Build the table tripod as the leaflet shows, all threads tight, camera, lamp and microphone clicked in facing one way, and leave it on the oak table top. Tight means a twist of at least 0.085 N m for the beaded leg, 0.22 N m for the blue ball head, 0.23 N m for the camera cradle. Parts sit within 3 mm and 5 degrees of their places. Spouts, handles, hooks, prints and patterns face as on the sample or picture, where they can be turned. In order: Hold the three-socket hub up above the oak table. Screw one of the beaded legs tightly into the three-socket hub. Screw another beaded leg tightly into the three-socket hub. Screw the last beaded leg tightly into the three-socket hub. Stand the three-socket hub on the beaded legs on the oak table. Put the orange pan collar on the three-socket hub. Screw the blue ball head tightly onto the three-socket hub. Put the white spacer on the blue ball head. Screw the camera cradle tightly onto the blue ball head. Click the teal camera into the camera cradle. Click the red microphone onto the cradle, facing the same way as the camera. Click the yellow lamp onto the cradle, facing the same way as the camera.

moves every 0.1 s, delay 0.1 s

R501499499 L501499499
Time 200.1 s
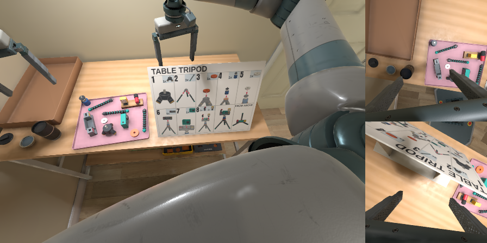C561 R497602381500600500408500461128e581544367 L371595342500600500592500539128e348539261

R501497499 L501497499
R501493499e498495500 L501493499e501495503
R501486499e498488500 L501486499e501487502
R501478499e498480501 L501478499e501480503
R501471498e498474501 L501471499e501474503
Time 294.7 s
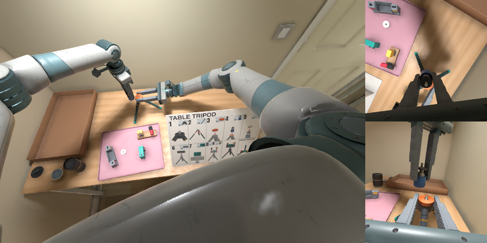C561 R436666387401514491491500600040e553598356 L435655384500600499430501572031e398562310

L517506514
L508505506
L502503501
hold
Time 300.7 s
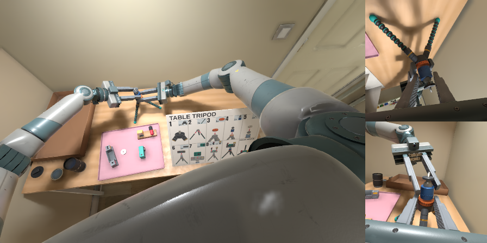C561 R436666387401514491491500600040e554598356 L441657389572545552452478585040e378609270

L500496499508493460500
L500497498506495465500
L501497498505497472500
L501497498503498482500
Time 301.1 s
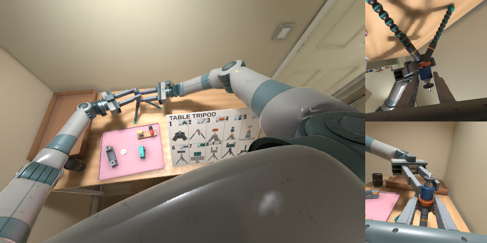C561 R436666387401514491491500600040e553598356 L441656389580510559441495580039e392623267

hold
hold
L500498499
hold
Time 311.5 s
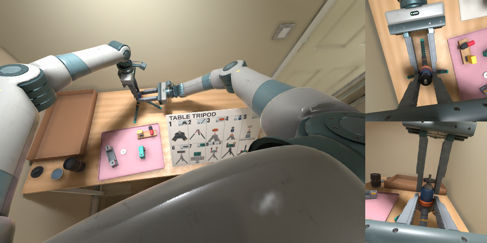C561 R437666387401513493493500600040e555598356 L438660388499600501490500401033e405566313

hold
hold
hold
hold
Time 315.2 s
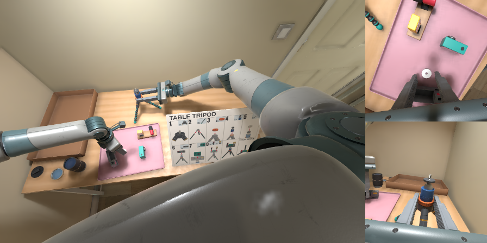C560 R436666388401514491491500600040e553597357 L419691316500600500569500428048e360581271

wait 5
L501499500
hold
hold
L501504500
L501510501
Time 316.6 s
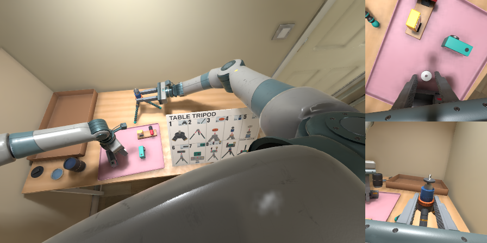C561 R436666388401514491491500600040e553597357 L419696316500600500570500429048e362585271

hold
hold
hold
hold
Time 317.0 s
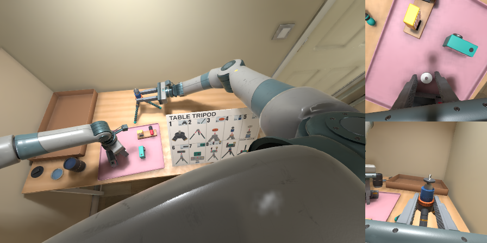C561 R436666388401514491491500600040e553597357 L419699316500600500570500429048e363586271

L501500499500500500477
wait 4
L500499499500500500494
hold
hold
L501493500
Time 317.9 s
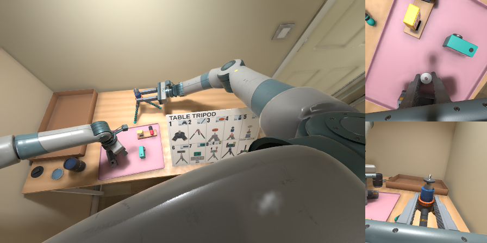C561 R436666388401514491491500600040e553597357 L419699316500600500570500429029e363586271

L501486502500499500500
L503473510500495500500e498484508
L506461519500491500500
L509452532500485500500
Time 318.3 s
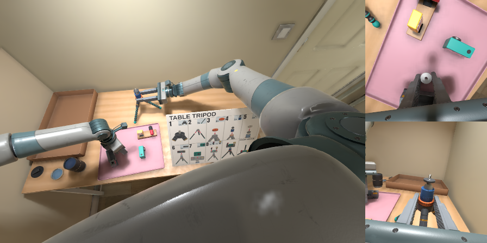C560 R436666388401514491491500600040e553597357 L420692319500600500573500432029e362583273

L512447541500480500500
L514445547500477500500
L514444550500476500500e515476531
L514444551500475500500e518475533
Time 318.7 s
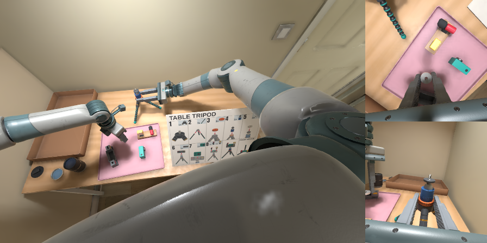C561 R436666388401514491491500600040e553597357 L424676333500600500587500450029e365576280

L514444551500475500500e520473534
L515444552500475500500
L515445552500475500500
L515447553500475500500
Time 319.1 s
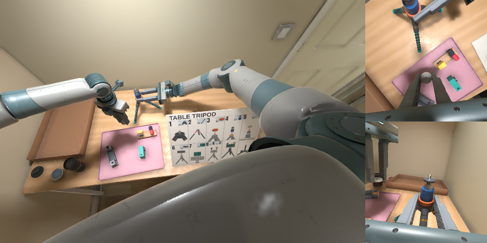C561 R436666387401514491491500600040e553597357 L428659349500600500597500475029e371567290

L515452554501475500500
L516462558501475500500
L518473562501475500500
L518485565500476500500
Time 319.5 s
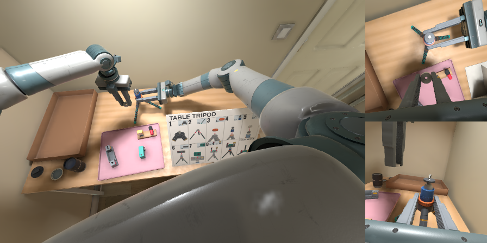C561 R436666387401514491491500600040e553597357 L433646367500600500600500502029e382562301

L518494563501477500500e560500539
L515502552501482501500
L511506539502486501500
L506507522
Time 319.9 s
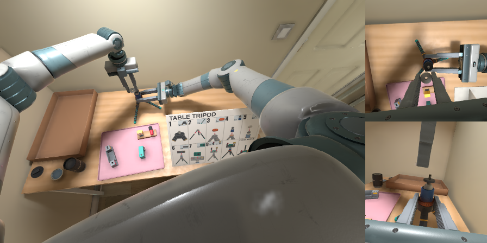C561 R436666387401513491491500600040e552598356 L439645385500600499597500524029e399562311

L502507510
hold
hold
L500500499500500500500
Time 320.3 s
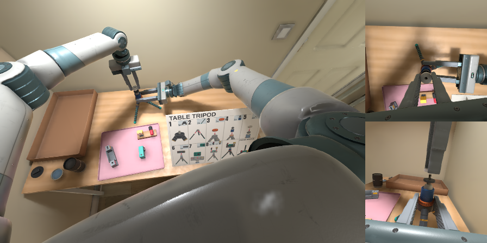C561 R436666387401514491491500600040e553597356 L439647388500600500596500527029e402563312

hold
hold
hold
hold
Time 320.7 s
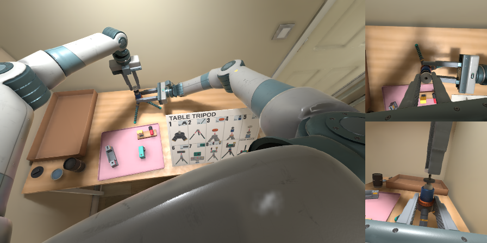C561 R436666387401514491491500600040e553598356 L439647388500600500596500527029e402564312

L499499498
L498499497
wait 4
L499500498
L499501499
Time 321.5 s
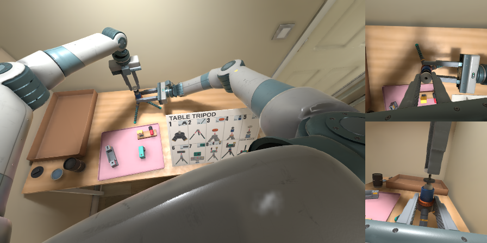C561 R436666387401514491491500600040e553597356 L439647388500600500596500527029e402564312

L499504499
L500506499
L501508499
L500509499
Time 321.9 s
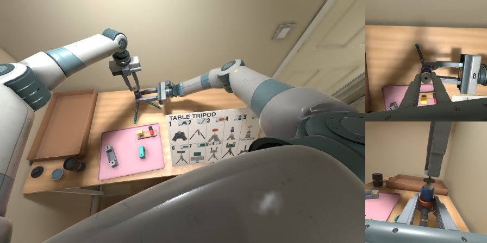C561 R436666387401514491491500600040e553597356 L439649388500600500596500527029e402565312

L500508498
L499506498
hold
hold
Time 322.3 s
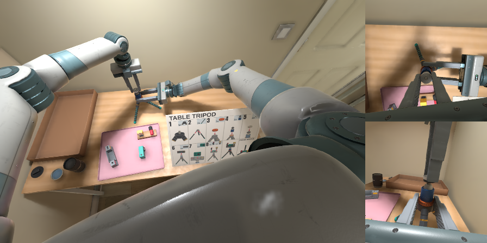C561 R436666387401514491491500600040e553598356 L439651388500600500596500527029e403566312

hold
L499500498500500500514
hold
hold
hold
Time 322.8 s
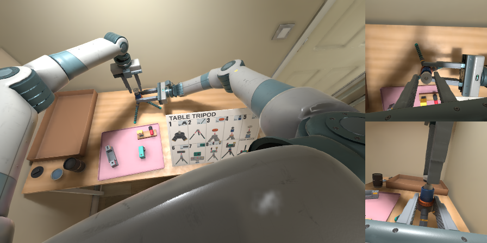C561 R436666387401514491491500600040e553597356 L439652388500600500596500527043e403566312

hold
hold
hold
hold
L501498499
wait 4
L499495496500500500504
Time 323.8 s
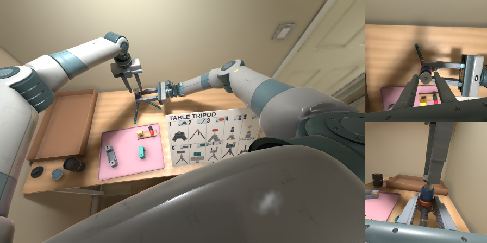C561 R436666387401514491491500600040e553597356 L439651388500600500596500527043e403566312

L497491492500499500500
L492486482
L487485469500498500500
L481487453500497500500e452491475
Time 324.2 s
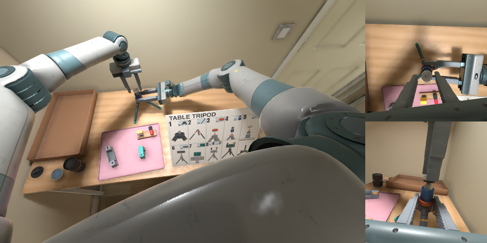C561 R436666387401513491491500600040e552598356 L438649385500600500596500528047e397565310

L476492441500496500500e444492467
L472499433500495499500
L472507431499495499500
L472518432499495499500
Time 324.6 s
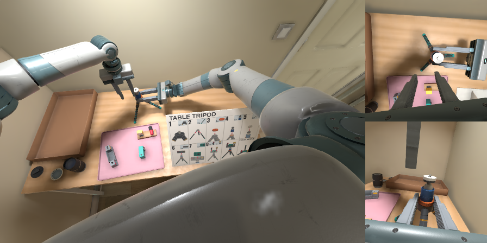C561 R436666387401514491491500600040e553597357 L431647369500600501595500532047e379562298

L474527434499495500500
L475534436499495500500
L476538438499496500500
L476541439499496500500e471520457
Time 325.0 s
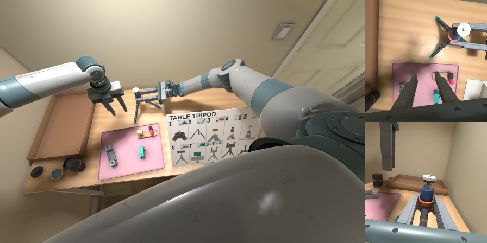C561 R436666387401514491491500600040e553597357 L422655349500600501593500537047e366568285

L476542439499496500500e473519456
L476542439500495500500e475518455
L476542439500495500500
L476541440500495499500
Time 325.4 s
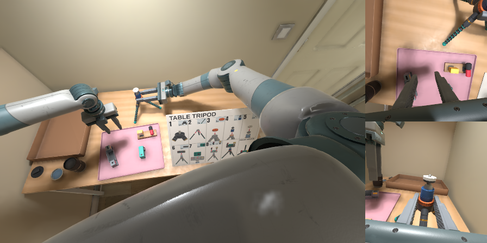C561 R436666388401514491491500600040e553597357 L414669330500600500591500542047e357574270

L477540443500496499500
L481536451500496500500
L485532461
L491523475499498500500
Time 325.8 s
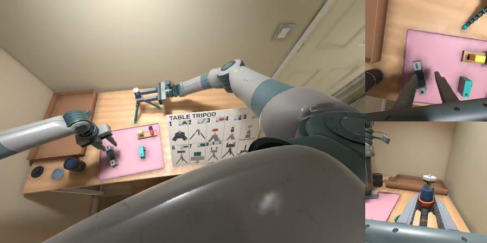C560 R436666388401514491491500600040e553597357 L407681313500600501589499546047e352580257

L495515486
L499507495
L500503497
hold
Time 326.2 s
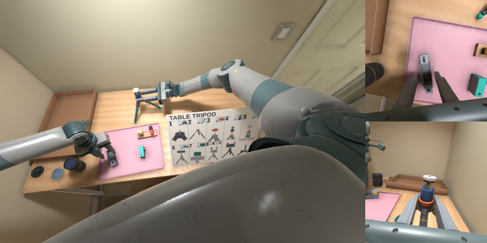C560 R436666388401514491491500600040e553597357 L405687309500600500588500547047e352581254

hold
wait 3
L502499500
hold
hold
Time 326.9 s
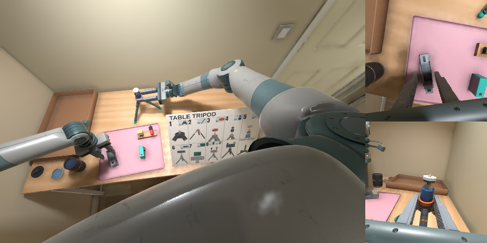C560 R436666388401514491491500600040e553598357 L405687309500600500588500547047e352581254

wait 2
L501503500
L501508500
L500515500
L500521500e506510506
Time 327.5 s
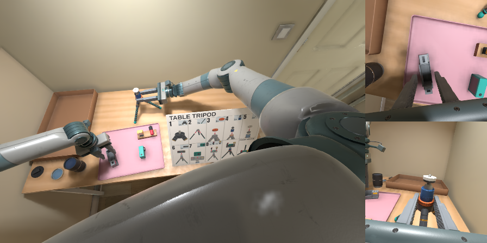C560 R436666388401514491491500600040e553598357 L405688309501600500588500547047e352583255

L500522500e507510507
L501521499
L500515499
L500509499
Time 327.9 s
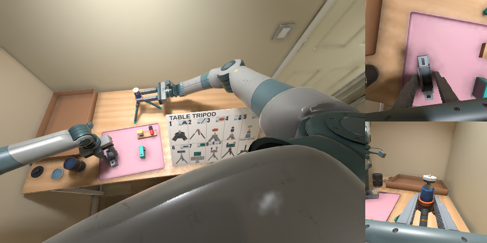C561 R436666388401514491491500600040e553597357 L405695309501600499588500547047e354586256

hold
L501501500
hold
hold
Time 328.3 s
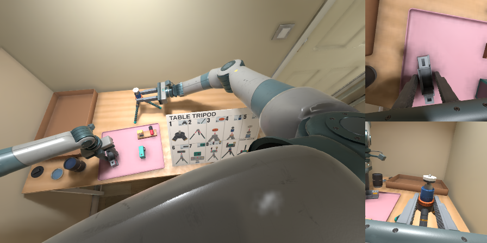C560 R436666388401514491491500600040e553597357 L405697309500600500588500547047e355586256

L501499499
hold
L501499499500500500474
hold
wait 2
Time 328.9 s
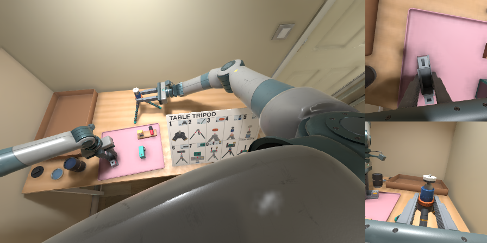C560 R436666388401514491491500600040e553597357 L405697309500600500588500547031e355586256

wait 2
L501493500
L502486502
L505474510501502500500
L508463519501503500500
L513455531500506500500
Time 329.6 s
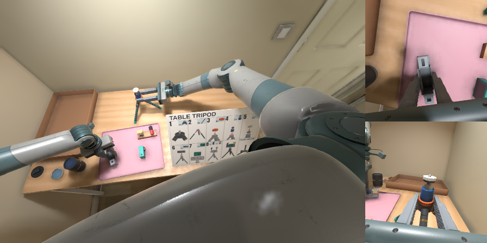C560 R436666388401514491491500600040e553597357 L406692311501600500589499547031e354584257

L518451540500508500500e509476537
L521449547500509501500
L522449550500509501500
L523449552500510500500
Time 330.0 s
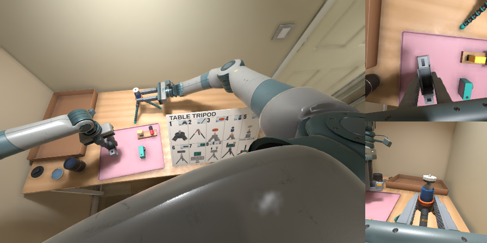C560 R436666388401514491491500600040e553597357 L411678323500600500592500539031e357576269

L523449552500510500500
L523449552500510500500
L523449552500510500500
L523449552500510500500e528472543
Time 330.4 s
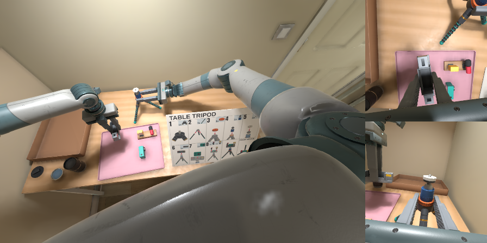C561 R436666388401514491491500600040e553597357 L418662340500600500596500529031e364569282

L523450552501510500500
L524455554501510500500
L525463557501510500500
L527474561501510500500
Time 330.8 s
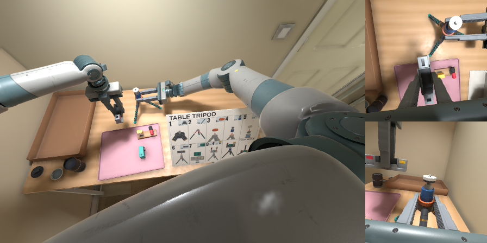C561 R436666387401514491491500600040e553597357 L425647356500600500598500518031e373561294

L528484563501510500500
L528492563501509500500
L526498559501508501500
L521503548501507501500
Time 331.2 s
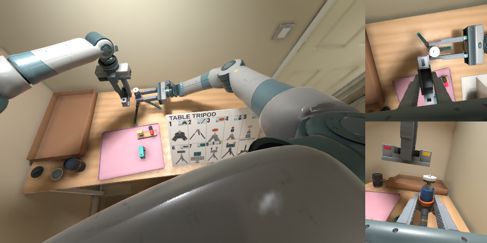C561 R436666387401514491491500600040e553597356 L434642376501600499600499508031e391560307

L516506535501505501500e547505525
L508507521e531504515
L503506510
L500504502501501500500
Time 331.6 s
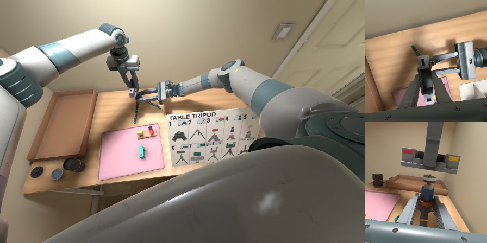C561 R436666387401513491491500600040e552597356 L439644387500600499600500502031e402561312

hold
hold
hold
hold
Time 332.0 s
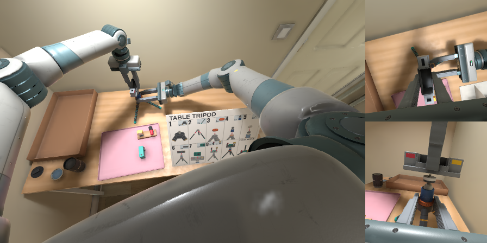C561 R436666387401514491491500600040e553597356 L439645388500600500600500502031e402561313

hold
hold
L499499498
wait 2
L499499498
L499500497
L499502497
L499504497
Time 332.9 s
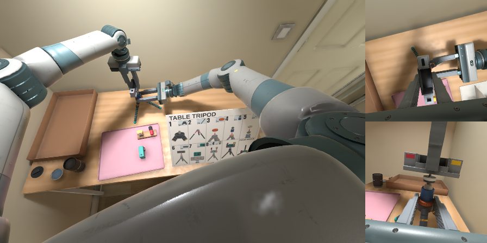C561 R436666387401514491491500600040e553597356 L439645388500600500600500502031e402562312

L499504498
L499504498
L499502498
hold
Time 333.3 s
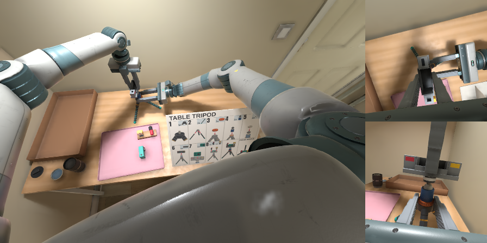C561 R436666387401513491491500600040e552598356 L439647388500600500600500502031e402562312

hold
L499498498
L499496498
L499493498
L499491498500502500500
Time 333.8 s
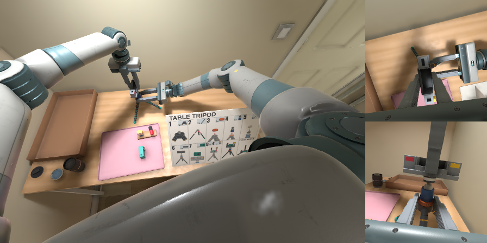C561 R436666387401513491491500600040e553597356 L439647388500600500600500502031e401562312

L500491498500514500500
L500492498500528500500
L500494497500539500500
L500498497500542500500e503499501
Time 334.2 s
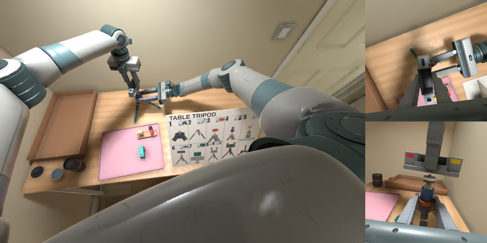C561 R436666387401513491491500600040e553598356 L439644388500600500598500479031e401562312

L500499497500531500500
L500499498500518500500
hold
hold
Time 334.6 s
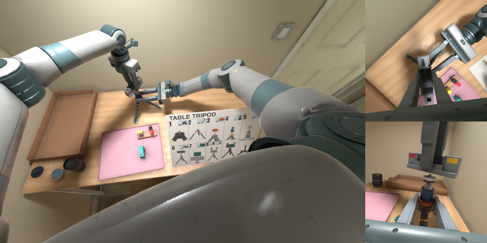C561 R436666387401514491491500600040e553597356 L439645387500600500589500454031e401561312

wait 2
L499499499
L500500499
L500503499
L501505499
L500505499
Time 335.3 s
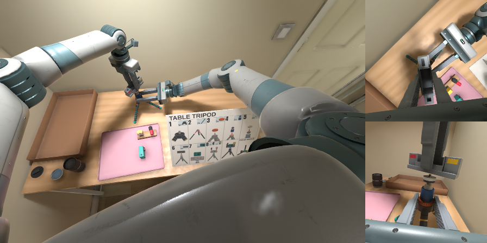C561 R436666387401514491491500600040e553597356 L439645388500600500588500453031e402562312

L500504499
hold
hold
hold
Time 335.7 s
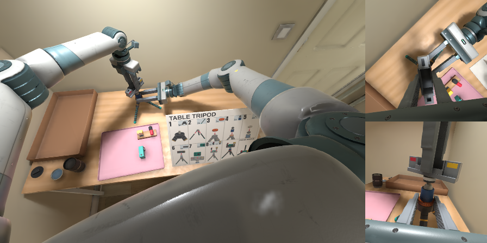C561 R436666387401513491491500600040e553598356 L439647388500600500588500453031e402562313

L499500498501510500500
L499500498501522500500
L499500498501540500500
L500500498500554500500e505500502
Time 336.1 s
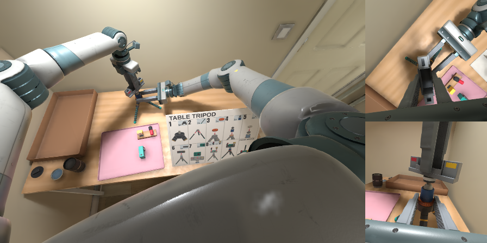C561 R436666387401514491491500600040e552597356 L439647388500600500578500438031e402563312

L500500498500564500500
L500500498500568500500
L499500498501570500500
L499500498500570500500e504500502
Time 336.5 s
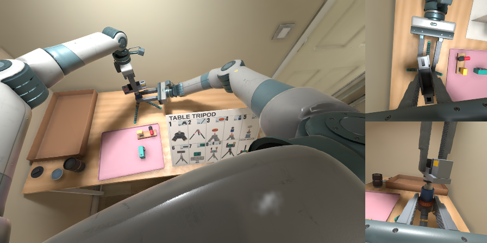C561 R436666387401513491491500600040e552598356 L439647388500600500519500402031e402562313

L499500498500571500500
L499500499500571500500
L499500499500571500500e505500502
L499500499500568500500
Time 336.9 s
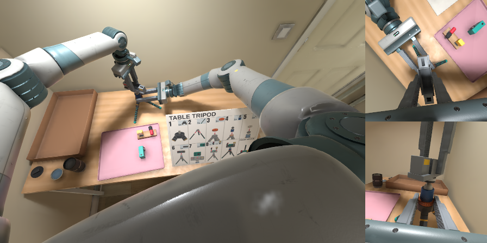C561 R436666387401513491491500600040e553597356 L439647388500600500445500416031e402562313

L499500499500559500500
L499500499500546500500
L499500499500529500500
hold
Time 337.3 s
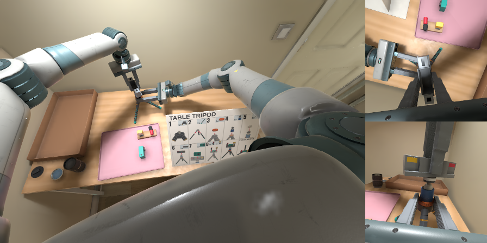C561 R436666388401513491491500600040e552598356 L439647388500600500409500458031e402562313

L499500499500506500500
hold
hold
hold
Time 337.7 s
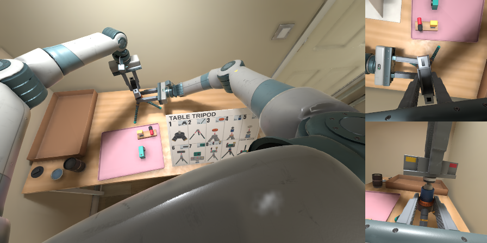C561 R436666388401513491491500600040e552598356 L439647388500600500407500463031e402562313

L499501499500499500510
hold
hold
hold
L500498498500500500500
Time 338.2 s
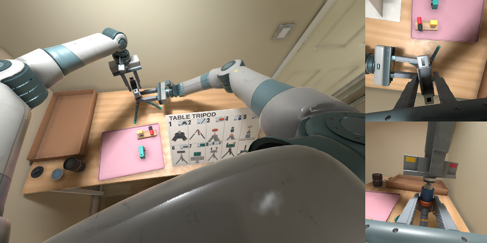C561 R436666387401514491491500600040e553597356 L439648388500600500407500462041e402562312

hold
L500498498
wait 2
L500490498
L499480498
L494471497e494483499
